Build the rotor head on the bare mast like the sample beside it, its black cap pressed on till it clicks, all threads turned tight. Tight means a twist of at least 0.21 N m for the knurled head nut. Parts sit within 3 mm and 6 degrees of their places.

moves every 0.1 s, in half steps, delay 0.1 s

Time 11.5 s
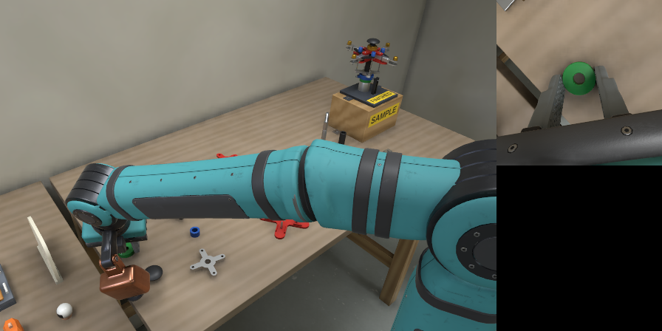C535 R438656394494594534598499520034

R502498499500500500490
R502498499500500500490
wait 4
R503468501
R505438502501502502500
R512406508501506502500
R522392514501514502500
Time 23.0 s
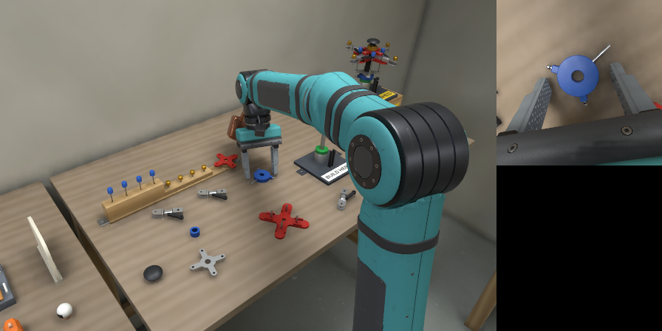C535 R512656461510595469404500471066

R501498497500498500460
R501498497500500500460
R499498498500500500490
R499498498500500500490
R499498498500500500490
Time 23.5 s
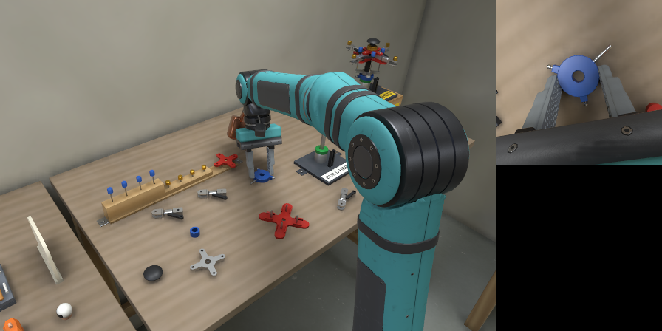C535 R512656461510595469405500470043

hold
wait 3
R501464497500498500500
R501428497500494500500
R503380497500474500500
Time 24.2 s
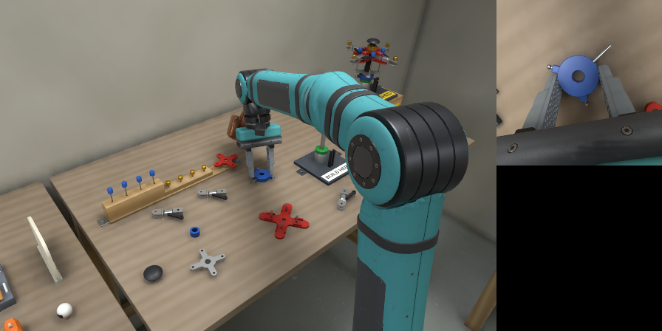C535 R512652461510594469405500470043

R505350498500448500500
R512332501500422500500
R519330507500406500500
R529346511500404500500
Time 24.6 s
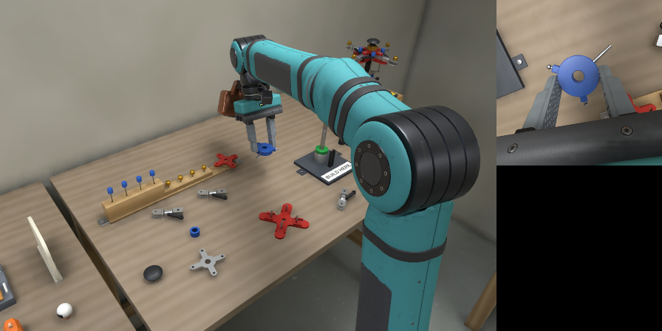C535 R513627462520595475421500438043

R540368515499412498500
R557406520499422498500
R575442529499428498500
R603472543500420500500
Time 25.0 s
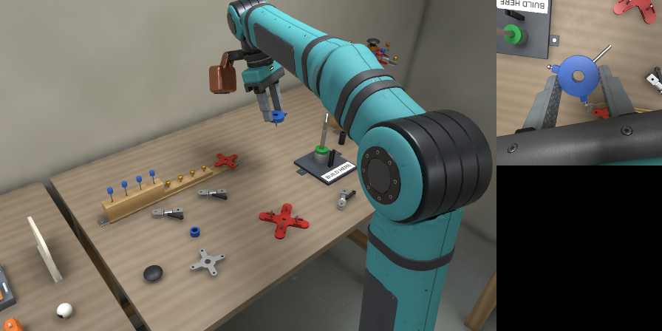C535 R521610465529595486458500409043

R628488554502410499500
R644496560502410499500
R643502558502422499500
R616514546501446497500
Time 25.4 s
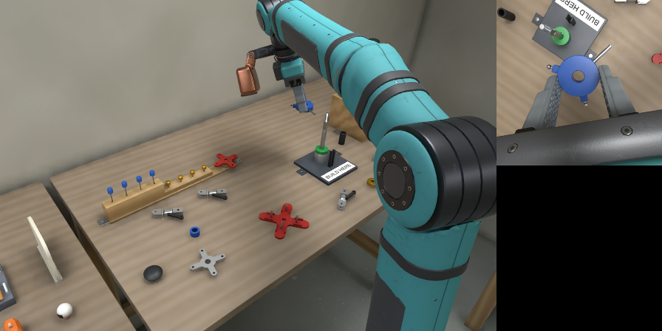C535 R542609474532595501504500400043

R581524533501470497500
R545522517
hold
hold
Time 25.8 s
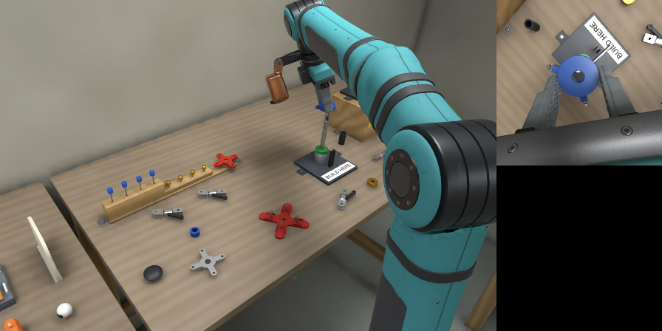C535 R553613479533594506517500401043

hold
hold
R499502498500502500500
R499506498500504500500
R499514498
